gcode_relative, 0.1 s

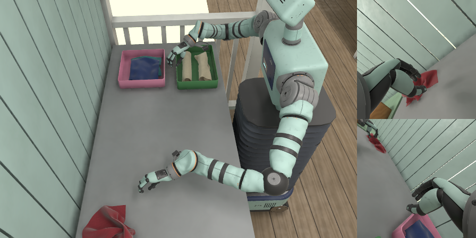R 495 -167 193, 32 18 -93, 80 47 37, 21, tips 13 22 105, 18 56 105, 3 56 105. L 612 432 96, 48 18 -86, -80 -30 -52, 22, tips 13 -22 104, 18 -57 105, 3 -57 105. Base. Camera 483 920 1067, 0 -65 -76, -100 2 -2

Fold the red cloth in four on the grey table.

T1 G91 G1 X-1.7 Y2.3 Z-0.1
T2 G91 G1 X1.8 Y2.6 Z-0.9 A0.1 B0.0 C0.3 S22.0
